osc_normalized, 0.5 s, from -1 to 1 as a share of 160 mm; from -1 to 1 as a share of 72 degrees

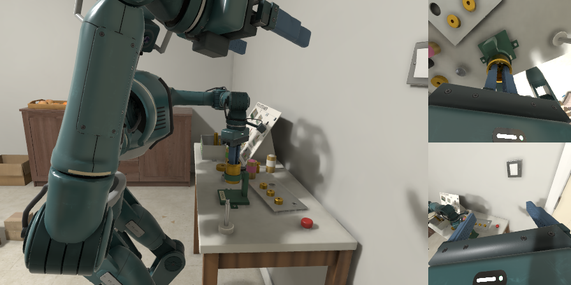R 328 -415 1254, 84 50 -21, 52 -86 5, 110. L 368 5 912, -1 -2 -100, -64 -77 2, 13. Base. Camera 219 -813 1208, 9 96 -26, 100 -9 4

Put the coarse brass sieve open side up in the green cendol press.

[0.000, 0.000, 0.000, 0.000, 0.000, 0.000, -1.00, 0.001, 0.000, -0.058, 0.000, 0.000, 0.000, 0.73, 0.000, 0.000, 0.000]
